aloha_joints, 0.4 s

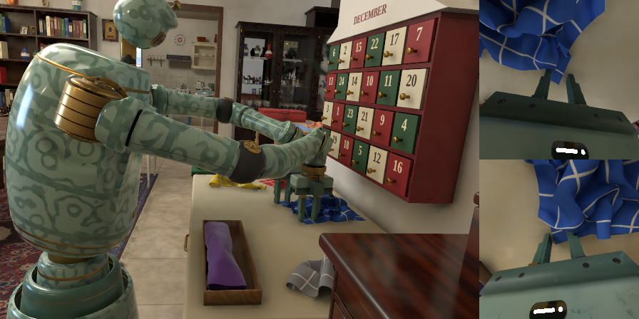R joints 87 -1 -64 50 98 -119 -14, 655 -23 762, -1 -1 -100, 99 17 -2, 30. L joints 102 24 -97 79 117 -96 16, 616 125 763, -1 -1 -100, -93 -36 2, 30. Torso joints 179. Base. Camera 342 -908 1118, 12 97 -21, 99 -11 6
[1.780, 0.423, -1.691, 1.385, 2.037, -1.679, 0.280, 0.27, 1.522, -0.023, -1.122, 0.874, 1.714, -2.076, -0.245, 0.28, 0.179, 0.000, 0.000, 0.000]

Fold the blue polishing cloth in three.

[1.769, 0.419, -1.691, 1.372, 2.027, -1.671, 0.269, 0.27, 1.518, -0.031, -1.123, 0.854, 1.697, -2.057, -0.265, 0.28, 0.178, 0.000, 0.000, 0.000]
